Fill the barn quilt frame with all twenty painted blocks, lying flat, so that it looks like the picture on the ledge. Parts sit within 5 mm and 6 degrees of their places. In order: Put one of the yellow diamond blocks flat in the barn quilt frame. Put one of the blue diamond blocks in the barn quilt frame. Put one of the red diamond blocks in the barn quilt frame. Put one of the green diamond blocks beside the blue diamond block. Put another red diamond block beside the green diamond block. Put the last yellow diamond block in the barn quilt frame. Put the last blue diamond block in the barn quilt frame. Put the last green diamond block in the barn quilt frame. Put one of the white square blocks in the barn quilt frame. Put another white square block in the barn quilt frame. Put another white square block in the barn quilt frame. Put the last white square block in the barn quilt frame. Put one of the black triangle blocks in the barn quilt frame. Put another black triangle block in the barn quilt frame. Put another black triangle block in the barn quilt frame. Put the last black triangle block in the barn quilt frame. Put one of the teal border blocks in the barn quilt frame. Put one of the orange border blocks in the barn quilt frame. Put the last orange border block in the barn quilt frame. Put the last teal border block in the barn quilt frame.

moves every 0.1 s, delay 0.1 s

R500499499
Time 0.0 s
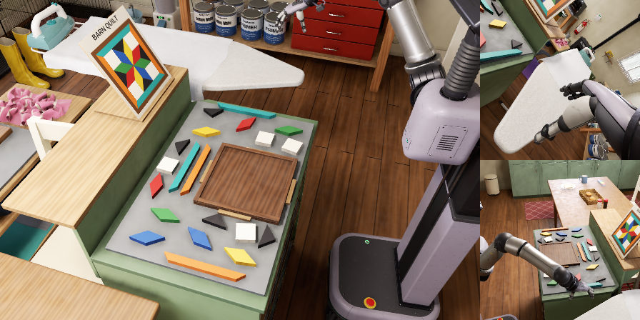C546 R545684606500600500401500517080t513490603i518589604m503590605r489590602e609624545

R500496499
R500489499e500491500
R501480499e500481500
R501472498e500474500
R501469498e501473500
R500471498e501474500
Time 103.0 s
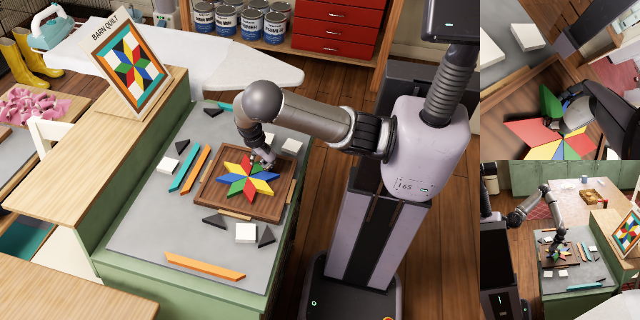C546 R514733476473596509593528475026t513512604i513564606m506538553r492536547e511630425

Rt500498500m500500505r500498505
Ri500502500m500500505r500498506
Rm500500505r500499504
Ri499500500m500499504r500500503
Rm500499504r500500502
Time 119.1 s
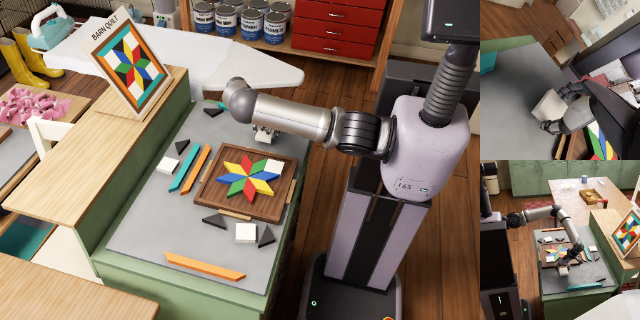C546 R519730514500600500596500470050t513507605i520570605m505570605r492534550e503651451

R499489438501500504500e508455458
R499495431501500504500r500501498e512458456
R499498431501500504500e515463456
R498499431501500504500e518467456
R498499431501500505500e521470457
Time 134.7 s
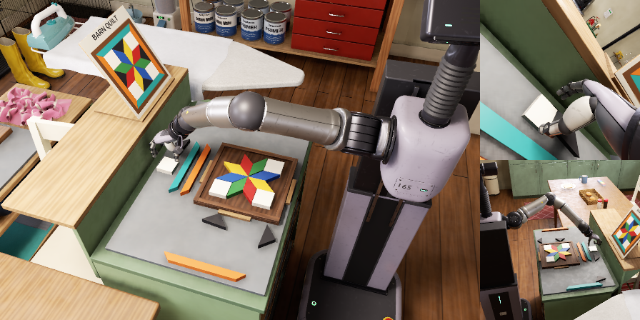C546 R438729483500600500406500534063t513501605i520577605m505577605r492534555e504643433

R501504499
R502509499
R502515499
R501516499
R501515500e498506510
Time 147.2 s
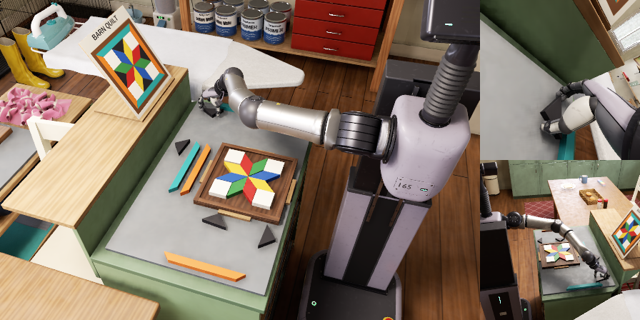C546 R470737551500600500417500555051t513507605i520571605m505571605r492534556e509674471

Rt500505500i500498500m500498500r500500499
Rt500508499i500498500m500498499r500500497
Rt500510499i500496500m500495499
R500497499t500511498i499493499m500493498
R500492499t500511498i499493499m500492498r500500498
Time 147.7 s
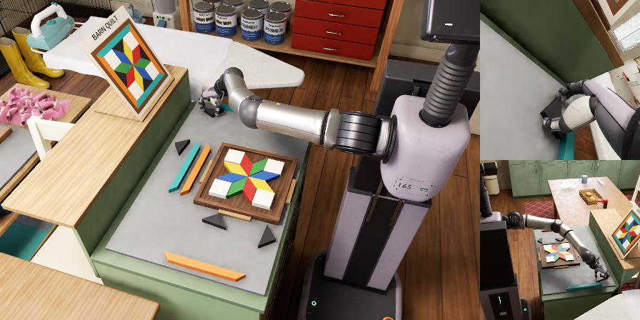C546 R470737551500600500417500555042t513513605i520567605m505568605r492534553e509674471

R501484499500499500500m500491498r500500498
R502475496500498500500m500492499r500500498
R502469490500496500500t501511499r500500498
R505473472500488500500r500500498
R507482453500479500500
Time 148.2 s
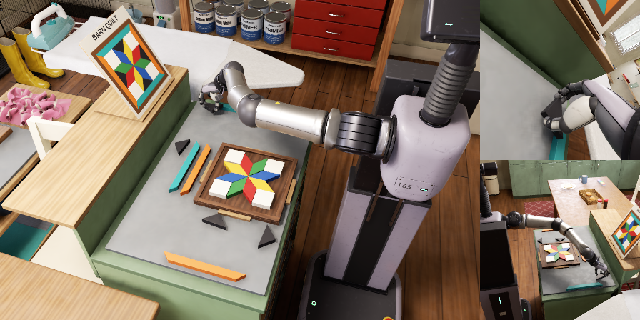C546 R470729550500600500415500553039t513514604i520564605m504567605r492534550e507669467

R510491439500472500500r500501498
R511496434500469500500
R511498433500468500500
R511499433500469500500
R511499432500469499500r500501499
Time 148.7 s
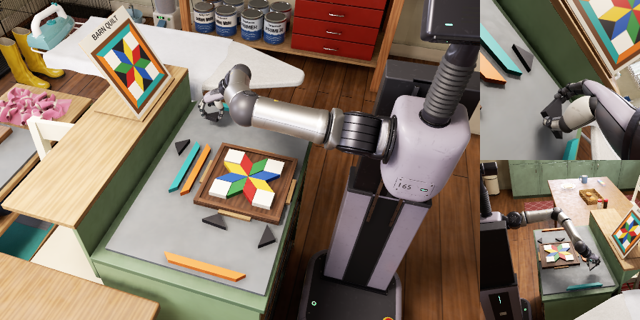C546 R474726524499600501401499514039t513514605i520564605m504567605r492535548e502656453

R511499432499468499500
R512500432499468499500
R512500433499468500500
R512500433499468500500
R511499434499469500500
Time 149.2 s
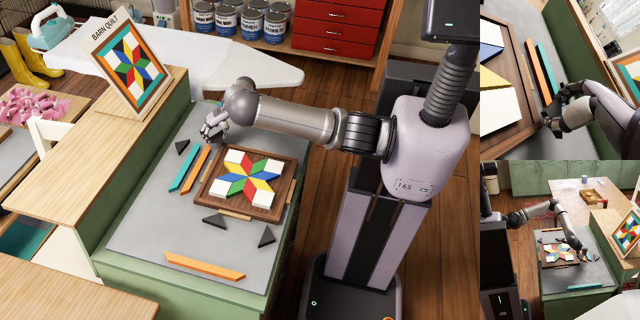C546 R479726496499600500405500468039t513514605i520564605m504567605r492536547e503646440

R510499440500472499500
R509500449500476499500e507483478
R507501461500482499500
R505502472499487500500
R503502483499492500500
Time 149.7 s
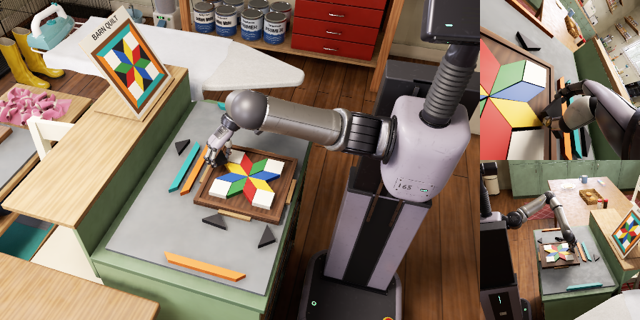C546 R483726474500600500423500437039t513514605i520564605m504567605r492536547e506640431

R502501490500495500500
hold
R501500498500499500500
hold
hold
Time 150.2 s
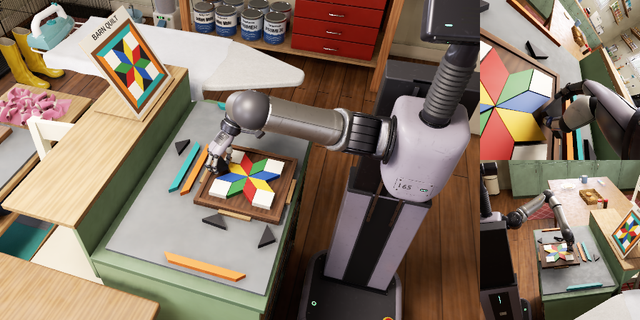C546 R483727470500600500427500432039t513514605i520564605m504567605r492536547e506639430

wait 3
R501499500
hold
hold
R502501500501502501500
R502504500501503502500
R502506500501503502500
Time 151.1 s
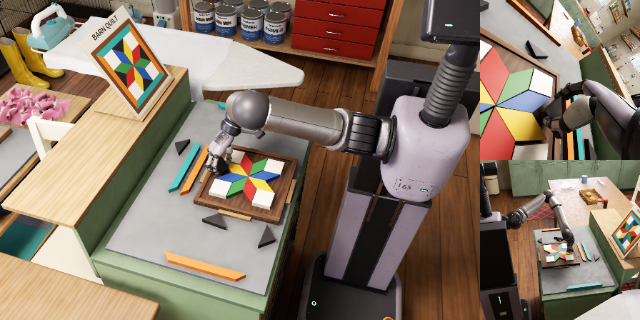C546 R484727470499600500426500433039t513514605i520564605m504567605r492536547e506639430

R502508500500502502500
R501507500
R501506499
R503503499
R505501498
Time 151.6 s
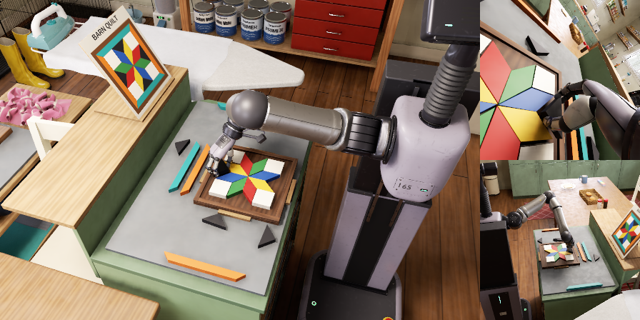C546 R484731471497600500424498435039t513514605i520564605m504567605r492536547e505640431

R506500498
R505500498
hold
R502500499t499510499i498495500m502493499
hold
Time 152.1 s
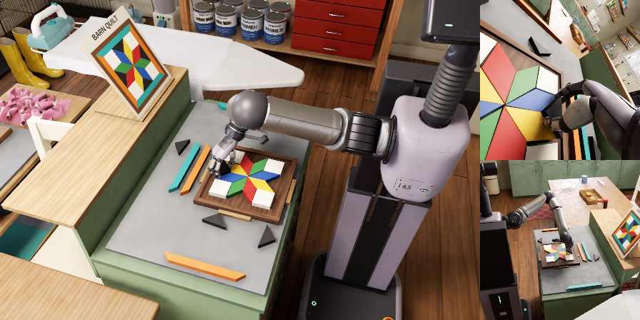C546 R485731470497600500424498435039t513514605i520564605m505567605r492536547e505640431

hold
Rt501506499i499498499m500496499
Rt501500500i500501500m499500500
Rt501499500i500502500m500502500
Rt501498500i500503500m500503500
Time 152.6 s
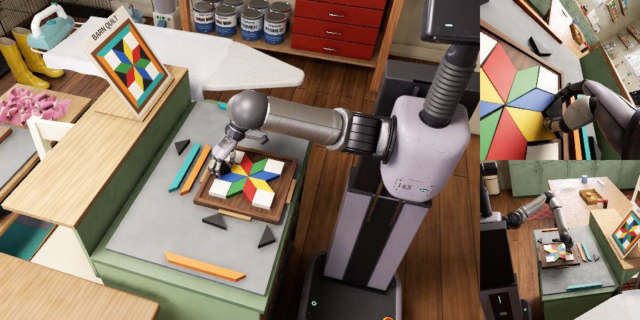C546 R486731470497600500424498435041t512512605i520565605m504568605r492536547e505640431

Rt500496500i500504500m500504500
Rt500493500i500508500m500507500r500499502
Rm501506500r500499504
Rm501502500r500499504
Rm501499500r500499505
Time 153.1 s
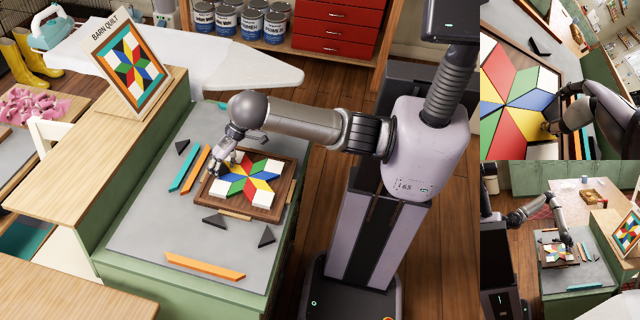C546 R486731470497600500424498435056t512506605i521573605m505575605r492535550e505640431

Rr500499504
Ri499500500r500500504
Rr500500502
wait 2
R501493498
R500487494500502500500
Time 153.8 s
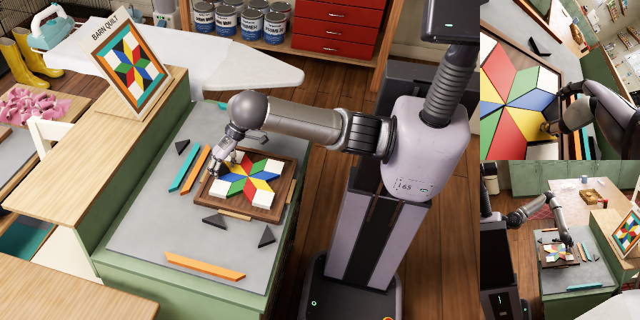C546 R486731470497600500424498435056t513505605i520573605m505574605r492534555e505640431

R498486482500507500500
R495488467500513500500
R493493452500519499500
R491496441500523499500
R491498436499526499500
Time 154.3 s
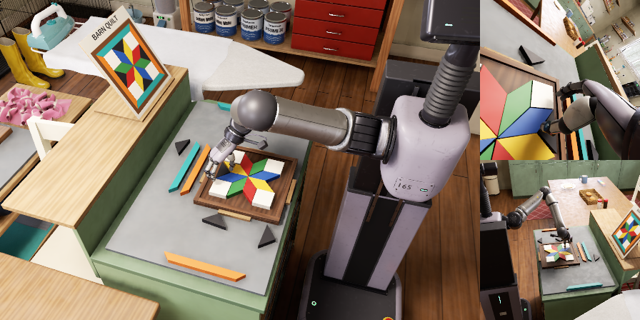C546 R483727458498600501415499448056t513505605i520573605m505574605r492534555e512631418

R491499436499526499500
R493500443499523499500
R494501452499520499500
R496504464500515499500
R497505475500510500500
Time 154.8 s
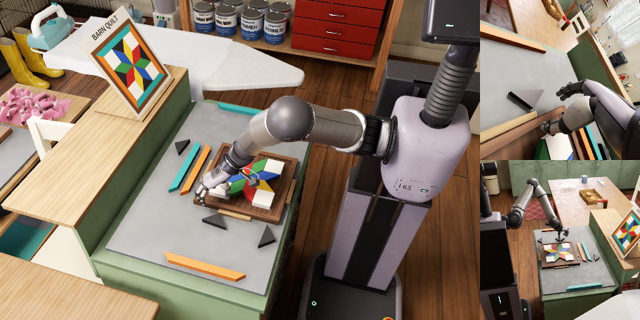C546 R480727434500600500402500481056t513505605i520573605m505574605r492534555e526624402

R499505486500505500500
R499504493
hold
hold
hold
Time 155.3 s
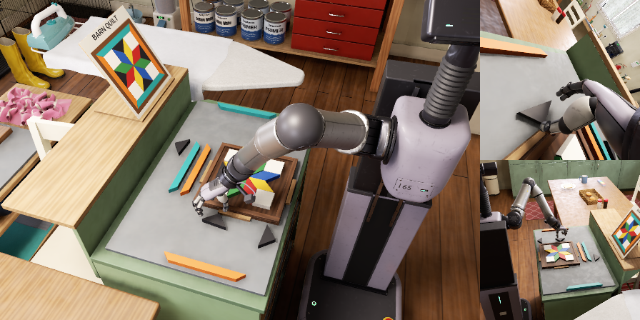C546 R479729429500600500401500487056t513505605i520573605m505574605r492534555e528625400

hold
R501504500500501500500
R502509500
R501514500
R501516499
R501515500
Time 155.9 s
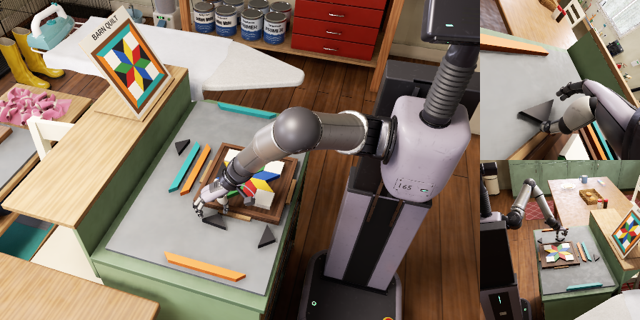C546 R479732429500600500401500488056t513505605i520573605m505574605r492534555e525629399

R501513500
R501508500
R501505500
hold
hold
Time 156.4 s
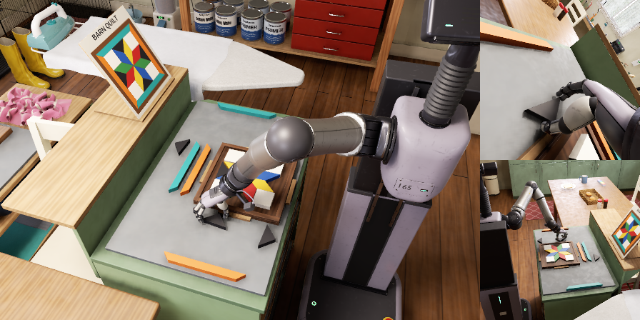C546 R479737429500600500401500488056t513505605i520573605m505574605r492534555e523633398

hold
Rt500503500i500496500m500496500
Rt500511500i500488500m500488500
hold
Rt500509500i500495500m500495500
Rt500501499i500499499m500500499
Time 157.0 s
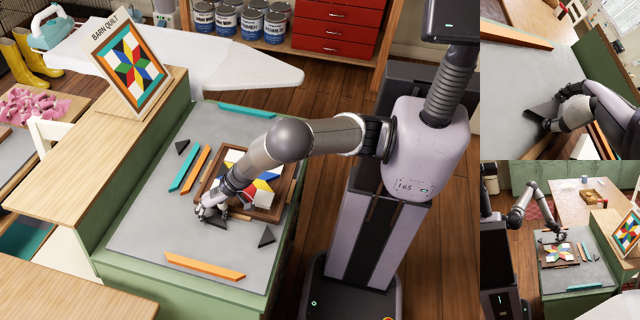C546 R479737429500600500401500488042t512510605i520566606m505565606r492534555e523633398

Rt501505499i499497499m500499499r500500499
Rt501509498i499494499m500495498r500500497
Rt501511499
R501498500t500511499i499492499m500493499
R501493500t500511499i499491499r500500498
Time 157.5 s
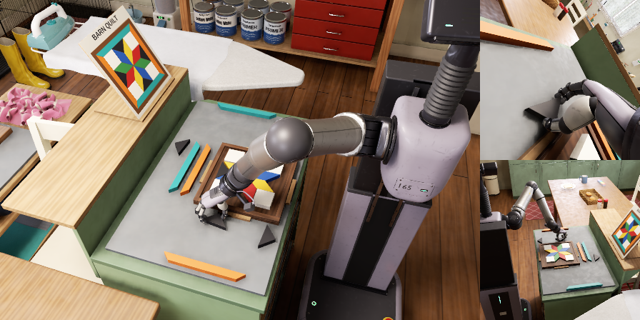C546 R479737429500600500401500488040t513512604i520566605m505563604r492534553e523632398

R501487500r500500498
R502477500500499500500r500500498
R504471502500497500500r500500498
R513473508500487500500
R522481514500477500500m501497499r500501498
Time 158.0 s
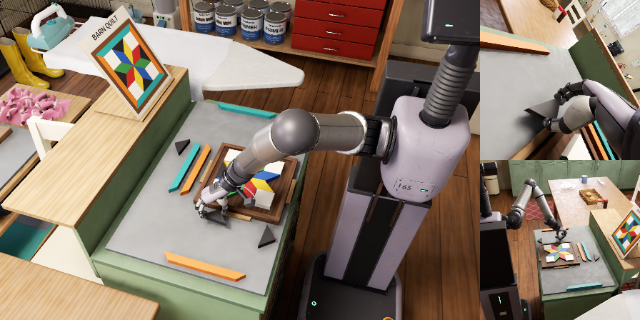C546 R480729429500600500401500486038t512512604i521564605m505561605r492534550e527624401

R530490518500470500500
R533496520500467500500
R534499520500466500500r500501499
R534499520500466500500
R534499520500466500500
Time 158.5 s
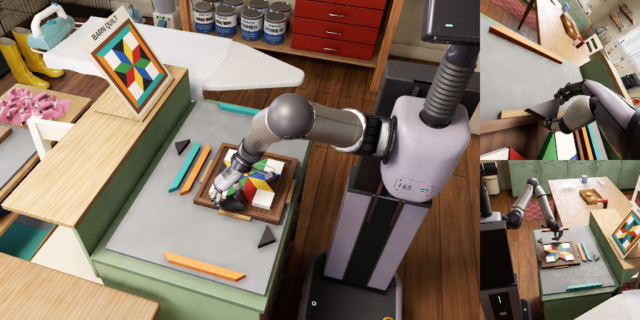C546 R492726437500600501418500443038t512512604i521564605m505562605r492535548e521626408

R533499521500466500500
R533500521500466499500
R533500521500466499500
R533500520500466499500
R533500520500465500500
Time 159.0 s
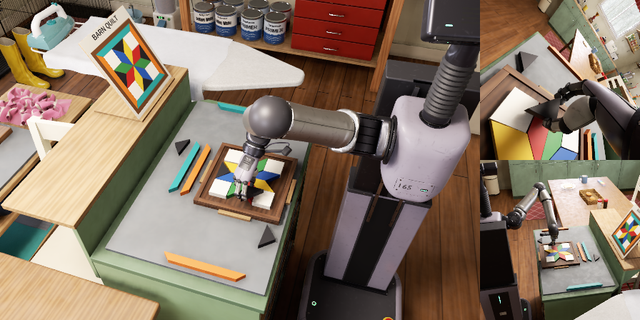C546 R506726446500600500456500410038t512512604i521564605m505562605r492536548e512633415

R533499520500465500500
R533499520500466500500
R530500518500470499500
R525501515500475499500
R519501511500481500500
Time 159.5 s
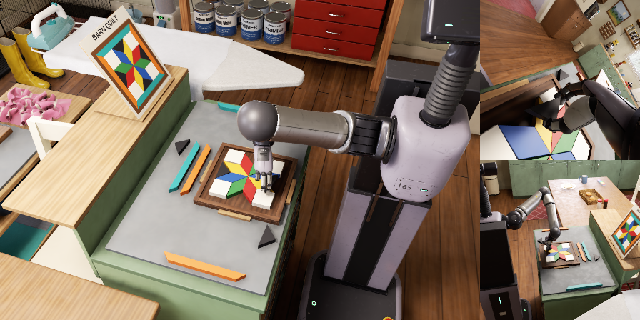C546 R520726455500600500504500400038t512512604i521564605m505562605r492536548e508639420

R514501508500486500500
R509502505500491500500
R505502502500495499500
hold
R501500500501499500500
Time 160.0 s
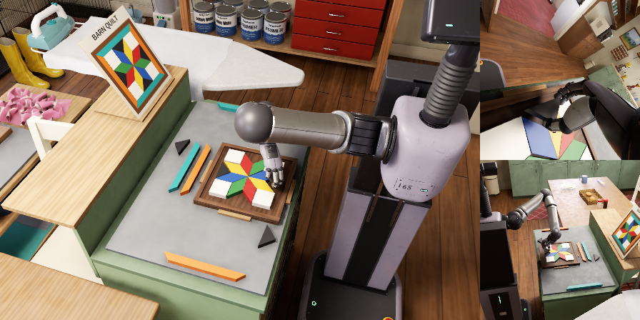C546 R524727458500600499521499402038t512512604i521564605m505562605r492536548e507641421

hold
hold
hold
R501501499t502512499i498492499r500501499
R500504499499500499500
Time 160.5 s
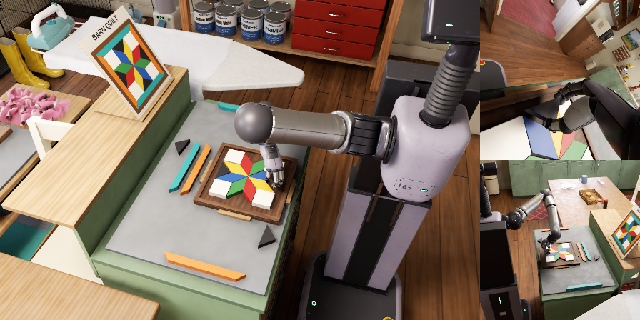C546 R524727458500600500522500402038t512512604i521564605m505562605r492536547e507641421

R500506499
R500508499
R501507499
R501506499
R499503500
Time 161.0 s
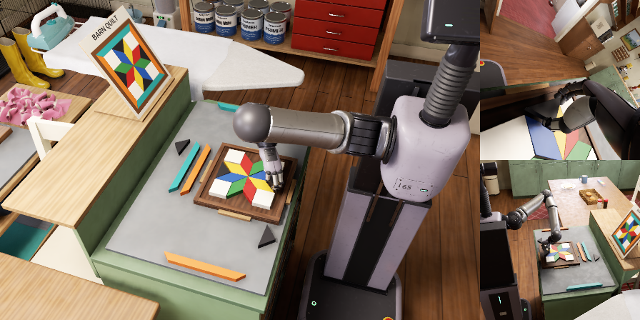C546 R524730458501600499522499402038t513512605i521565605m505562605r492537547e506642423

R497501500
R496500501
R497500501t500511499m501497500
hold
R500500500
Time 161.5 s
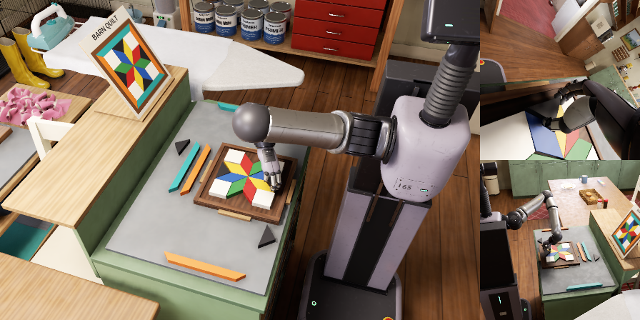C546 R523731458501600499522499402039t513512605i521565605m505562605r492537547e506643423

hold
hold
Rt500506500i499496500m500498500
Rt501500500i500499500m500499500
Rt500499500i500501500m500502500
Rt500497500i500503500m500503500
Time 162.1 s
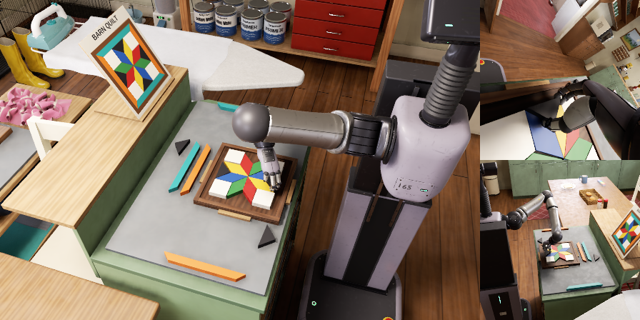C546 R522731458501600499522499402041t513510605i522566606m505562606r492537547e506643423

Rt500496500i500504500m500505500
Rt500493500i499507500m500511500r500499502
Rt500496500r500499504
Rm500506500r500499504
Rt499500500i499501500r500499505
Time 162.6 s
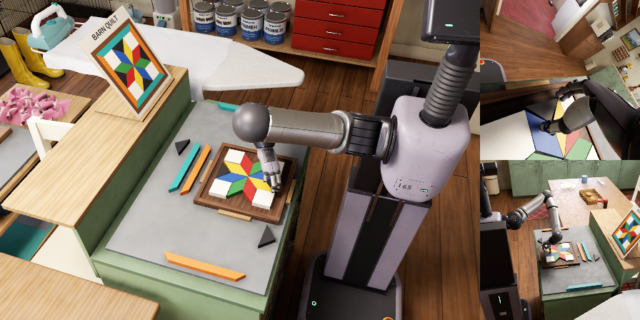C546 R522731458501600499522499402056t513505605i521573606m505573605r492536550e506643423

Rr500499504
Rr500499504
hold
hold
R501494499
R501490499
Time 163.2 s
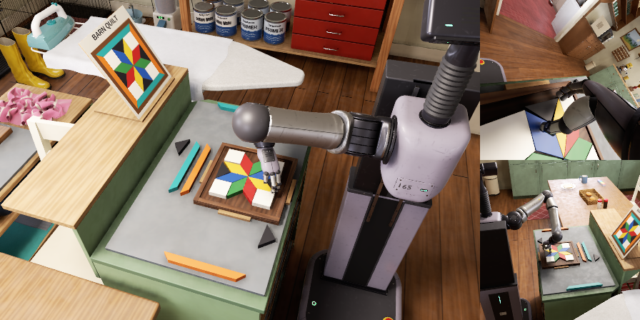C546 R522731458501600499522499402056t512505605i520574606m505574606r492534555e506643423

R501487499
R501488499
R501492500
hold
hold
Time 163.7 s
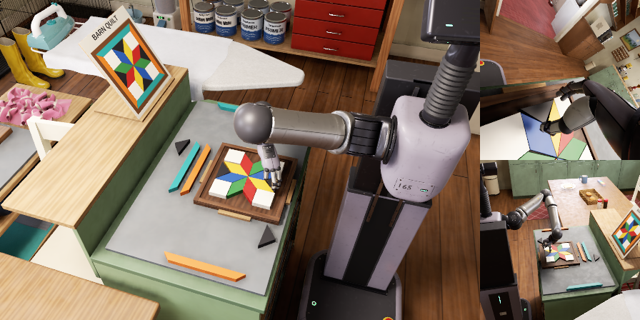C546 R523727458501600499522499402056t512505605i520574606m505574606r492534555e507641421

hold
R495499503500505500500t500502500i500497500m500496500e499498506
R490499506500510500500t500503500i500496500m500495500
R482499512500516500500i500496500
R475499516500522500500t500503500i500497500
R467499521500528500500
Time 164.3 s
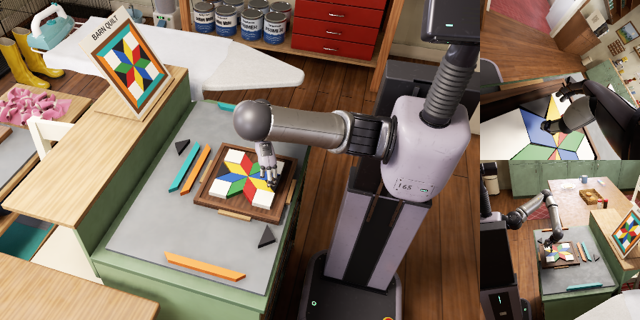C546 R518727461501600499509499400049t513507605i520570606m505569606r492534555e506642425

R462499524500533500500t500500499m500498500
R459499527500536501500t500505499i500497499m500496499r500500499
R458499528501537501500t500501500i500499500m500499500r500499500
R458499528501537501500t500501500m500501500
R457499527500537501500i500501500r500500501
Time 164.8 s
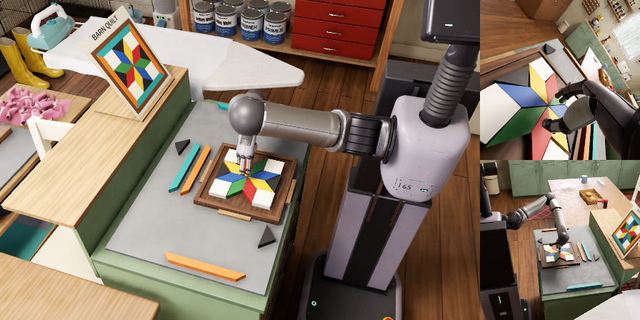C546 R501726472501600499460500408043t513511604i520567605m505567605r492534555e503645433

R457499527500537501500
R457499527500537501500e500499511
R457499527501537501500
R457499527501537501500
R457499527501537500500
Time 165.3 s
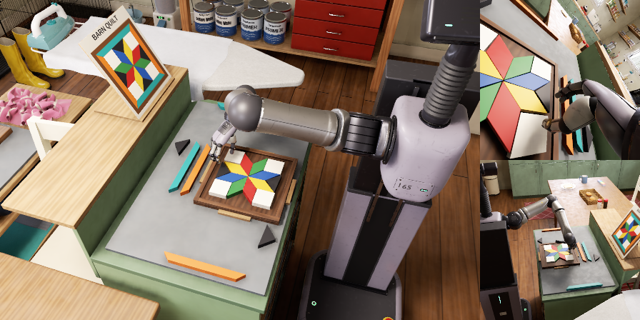C546 R482726484500600499418500442045t513510604i520568605m505568605r492534556e503646437

R457499527501538500500
R457499527501538500500
R457499527501538501500
R457499527501537501500
R458499526501537501500
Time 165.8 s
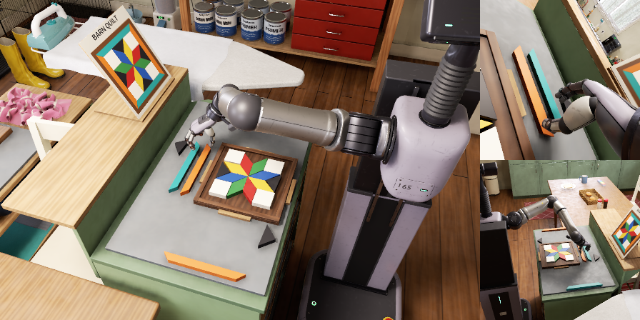C546 R463727496500600499400500495045t513510604i520568605m505568605r492534556e503647438

R462500524501533501500
R468501520501528501500
R477504515501521500500
R484505510501514500500
R491505505501509500500
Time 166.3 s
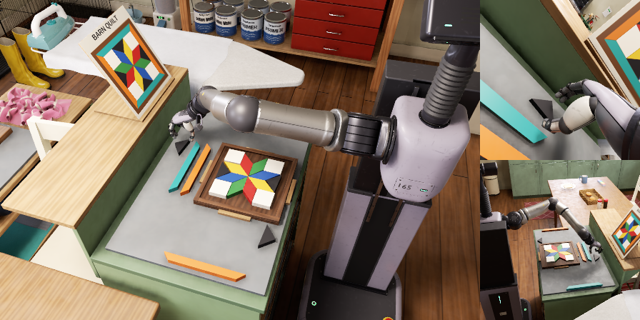C546 R449728505500600499407500537045t513510604i520568605m505568605r492534556e502651440

R496504503
hold
R500500500
hold
hold
hold
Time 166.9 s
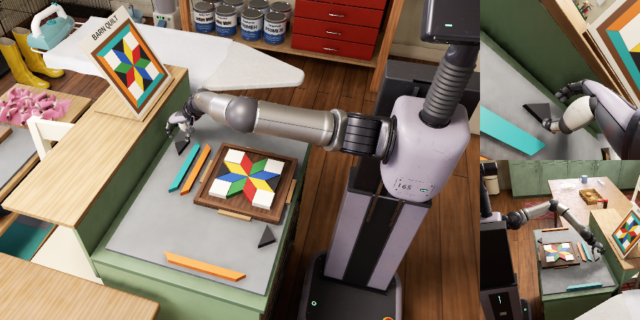C546 R447729506500600500409500542045t513510604i520568605m505568605r492534556e502652441

R501504498
R501509498
R500514498
R500516499
R501515499
R501512499
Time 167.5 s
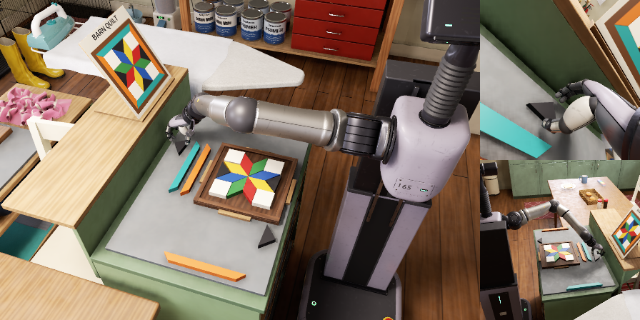C546 R446734506500600500409500542045t513510604i520568605m505568605r492534556e501654443

R501508499
R501505499
hold
hold
hold
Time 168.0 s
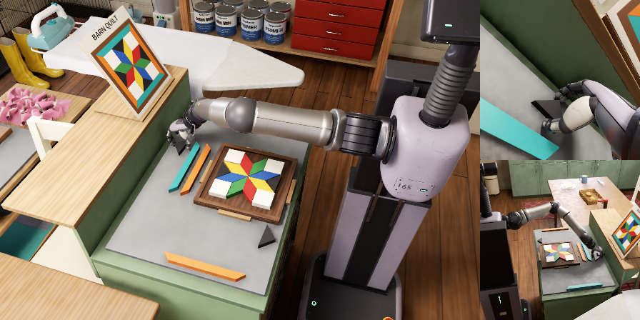C546 R446737506500600500409500542045t513510604i520568605m505568605r492534556e501655444

Rt500505500i500496500m500496500
Rt500508500i500492500m500492500
Rt500505500i500498500m500498500r500500499
Ri500498500m500497500r499500500
Rt500504500i500496500m500495500r500499500
Rm500495500r500500501
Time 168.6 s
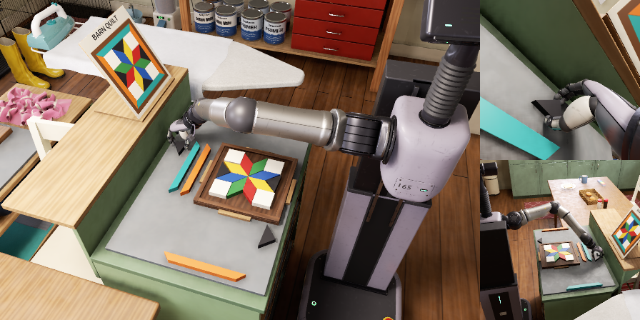C546 R446737506500600500409500542034t513516604i520563605m505563605r491534555e501655444

Rt500504500i500495500m500496500
Rt500504499i500499500m500498499r500500499
Rt501510498i499497499m500496498r500500498
Rt501516496i499494498m500493497r500500497
R501498499
